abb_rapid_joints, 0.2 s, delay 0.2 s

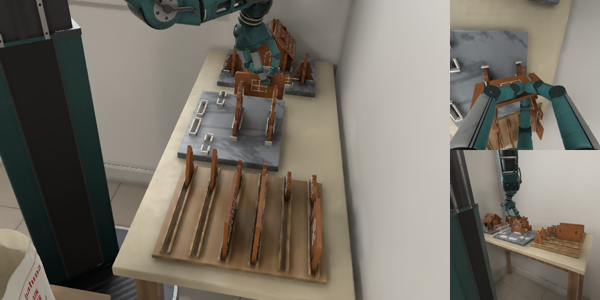R joints -92 37 60 18 -94 73, 78 536 136, 33 25 -91, 89 25 39, 4, tips 0 -8 150, 7 4 149, -13 7 152. Torso joints 756. Base. Camera 823 -107 658, -64 45 -62, 54 84 5
MoveAbsJ [-91.8,36.8,60.0,18.5,-94.1,73.2], vmax, fine, tool0;
g_MoveTo 3.8;
Set_thumb [0.0,-7.8,150.3];
Set_index [6.9,4.0,149.4];
Set_middle [-12.9,7.4,152.5];
Set_torso [756.1];
Set_base [0.0,0.0,0.0];

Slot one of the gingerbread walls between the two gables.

MoveAbsJ [-91.4,36.5,59.3,18.4,-94.0,72.8], vmax, fine, tool0;
g_MoveTo 0.0;
Set_thumb [0.0,3.4,143.7];
Set_index [-7.1,-4.3,139.3];
Set_middle [10.1,-5.6,137.5];
Set_base [-0.2,0.0,0.0];
